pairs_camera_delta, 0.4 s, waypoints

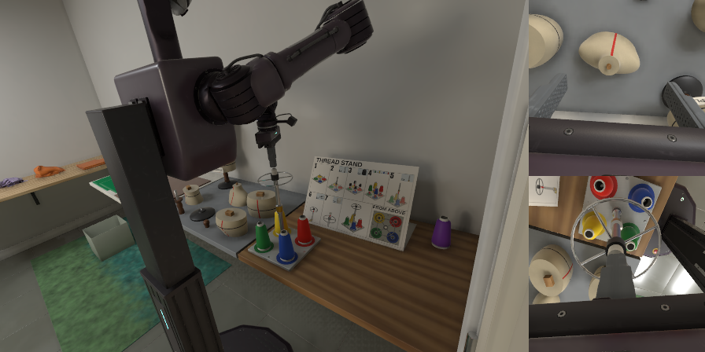R 31 -44 897, 15 92 37, -33 40 -86, 0. L -221 -114 1338, 14 92 36, -72 -15 67, 110. Base. Camera 645, -14 -92 -37

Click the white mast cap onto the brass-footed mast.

R: position x=+8 y=-19 z=-8 grip=+40 | L: position x=+1 y=+0 z=+1 rotation rx=+0.0 ry=+0.0 rz=+0.1 | base forward=+0 left=+0 turn_left=+0.0
